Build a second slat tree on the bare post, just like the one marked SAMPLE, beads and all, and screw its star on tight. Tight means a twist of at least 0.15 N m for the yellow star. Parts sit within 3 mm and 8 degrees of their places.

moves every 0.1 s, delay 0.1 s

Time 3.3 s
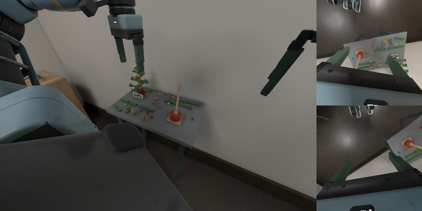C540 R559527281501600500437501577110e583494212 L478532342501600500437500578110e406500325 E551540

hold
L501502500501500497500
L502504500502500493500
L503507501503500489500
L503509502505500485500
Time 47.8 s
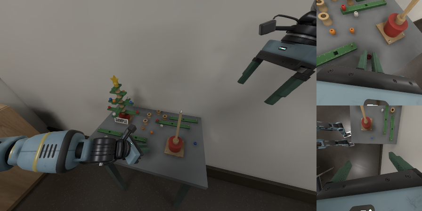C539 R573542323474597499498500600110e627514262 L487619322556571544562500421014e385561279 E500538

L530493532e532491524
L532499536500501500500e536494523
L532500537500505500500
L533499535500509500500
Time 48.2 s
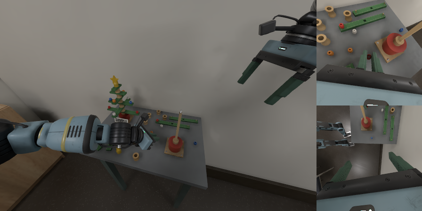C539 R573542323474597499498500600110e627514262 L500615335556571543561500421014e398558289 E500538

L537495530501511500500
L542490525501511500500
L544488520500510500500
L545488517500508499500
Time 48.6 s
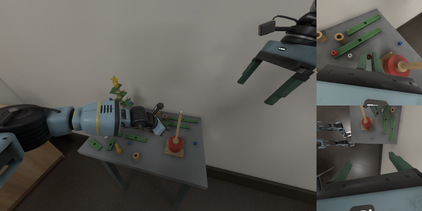C539 R573542323474597499498500600110e627514262 L517613349562571534548500412014e417553297 E500538

L546491515500506500500
L545494514501503500500
L539501511
L531509509
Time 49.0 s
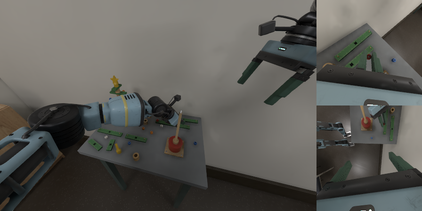C539 R573542323474597499498500600110e627514262 L537609356565571527539499408014e438556300 E500538

L519515506500500500500
L509517503
L503511501
L501504500
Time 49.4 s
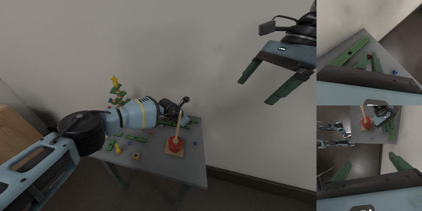C539 R573542323474597499498500600110e627514262 L546615358565571527539499408014e450561298 E500538

hold
hold
L499502500
L498504499
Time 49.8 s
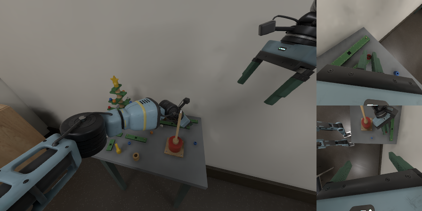C539 R573542323474597499498500600110e627514262 L547616358565571527539499408014e451562298 E500538

L499505499
L500505500
L500505500
L500504500
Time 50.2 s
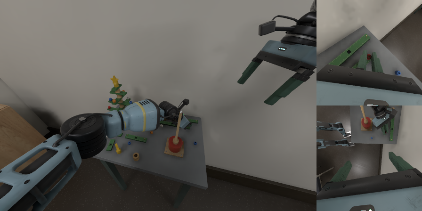C539 R573542323474597499498500600110e627514262 L546618358565571527539499408014e451563298 E500538

L500505500
L500506500
L500505500
hold
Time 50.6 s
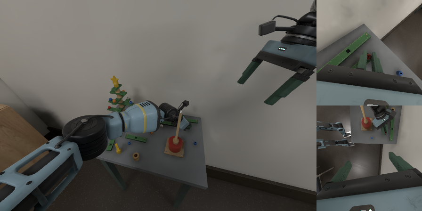C539 R573542323474597499498500600110e627514262 L546620358565571527539499408014e451564297 E500538

hold
hold
L499500500500500500512
hold
hold
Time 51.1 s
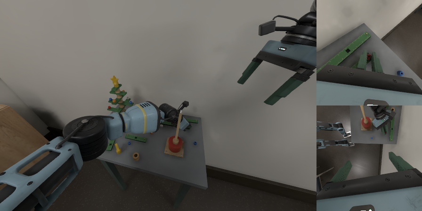C539 R573542323474597499498500600110e627514262 L546620358565571527539499408015e451565297 E500538

hold
hold
hold
R494509505500501501488 L491492497
R488519510500502502472 L479483494
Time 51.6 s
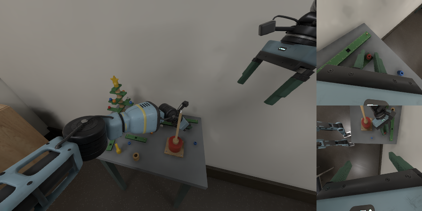C539 R573543324474597500499500600110e627514262 L546620358565571527539499408026e451565297 E500538

R482529516500503503500 L465480492e456478507
R478536520500504504478 L456480490
R477539521500504504500 L451482489
R476539521501504504487e491510516 L449483488
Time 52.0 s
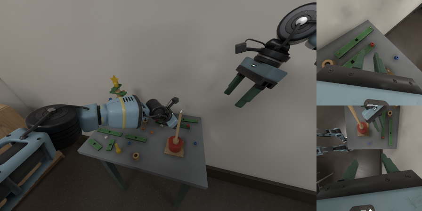C539 R565556331469595500504501600068e625518267 L529611354565571528540500408026e433556299 E500538

R476539521501504505500 L449484488
R476538521501505505488 L449484488
R477539522501505505500 L449485488
R476539522501505505495 L449484489e453491479
